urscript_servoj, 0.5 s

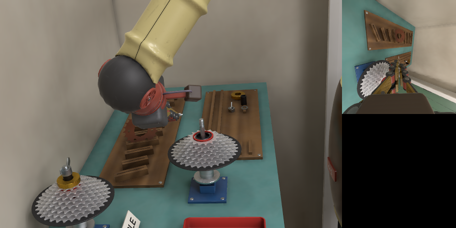R joints -25 11 65 60 -45 83 48, 540 28 179, -9 -81 -57, 3 -58 82, 1. Torso joints 251. Base. Camera 445 867 577, 9 -90 -43, -99 -4 -12
servoj([-0.4426, 0.1897, 1.1294, 1.0517, -0.7770, 1.4558, 0.8378])
rq_move(253)
set_torso([0.251])
set_base([0.000, 0.000, 0.0000])

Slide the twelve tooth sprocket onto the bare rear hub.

servoj([-0.5647, 0.4010, 1.0922, 0.9618, -0.8039, 1.7952, 1.0442])
rq_move(254)
